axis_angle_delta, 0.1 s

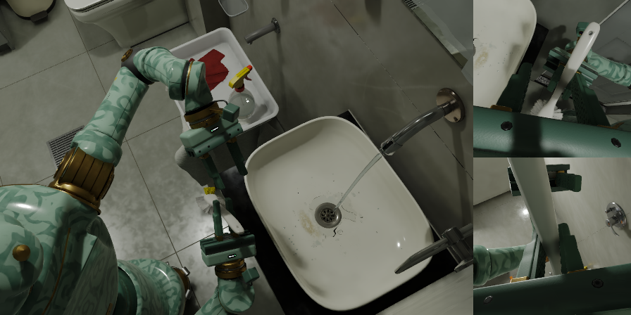R 384 286 283, -32 75 58, 79 55 -27, 16. L 394 329 351, 54 -54 -65, -55 -81 22, 47. Camera 581 25 1206, -20 37 -91, 94 32 -8

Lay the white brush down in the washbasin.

right position: 0.0 0.0 0.0; rotation: 0.85 0.30 -0.44 0.1; gripper: 0.0
left position: -2.1 -0.1 -2.9; rotation: -0.23 0.06 -0.97 9.8; gripper: 4.5
